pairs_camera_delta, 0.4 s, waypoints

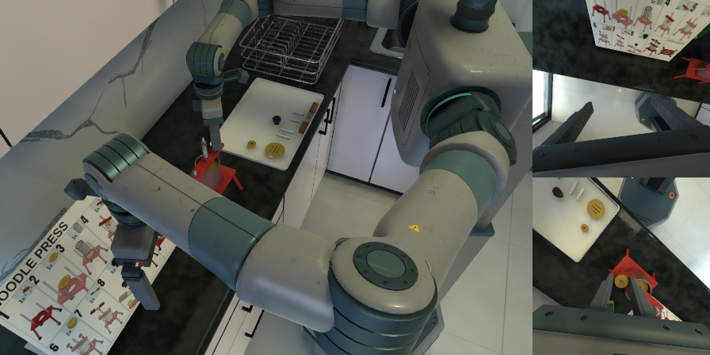R -137 -101 1144, 0 63 77, 16 76 -62, 34. L -184 153 731, 0 64 77, 6 -77 63, 128. Camera 1891, 0 -64 -77

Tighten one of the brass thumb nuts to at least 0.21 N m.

R: position x=+1 y=+0 z=-1 rotation rx=+0.2 ry=-36.2 rz=-44.1 | L: position x=+0 y=+0 z=+0 rotation rx=+0.0 ry=-0.1 rz=+0.1
